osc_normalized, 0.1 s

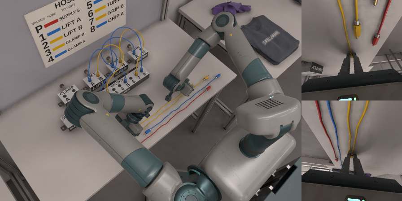R 474 -305 860, 0 -68 -73, 100 1 0, 13. L 472 218 858, 0 67 -74, -100 0 0, 13. Base. Camera 91 460 2038, 33 -39 -86, -66 -74 9

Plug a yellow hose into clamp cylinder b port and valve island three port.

[0.001, 0.015, 0.048, 0.000, 0.000, 0.000, 1.00, 0.002, -0.016, 0.050, 0.000, 0.000, 0.000, 1.00, 0.000, 0.000, 0.000]
